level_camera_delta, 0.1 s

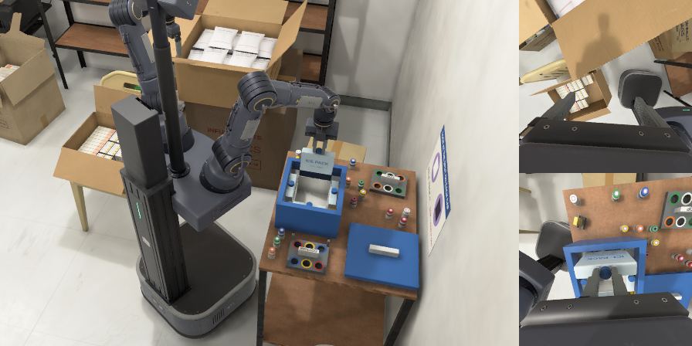R 240 1201 1296, 0 100 1, 98 0 -21, 21. L -359 1144 1860, 0 100 0, 71 0 -71, 110. Base. Camera 1436, 2 72 70, 100 -2 0

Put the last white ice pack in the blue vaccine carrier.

R500518500500500500490 L500500500 B500500500
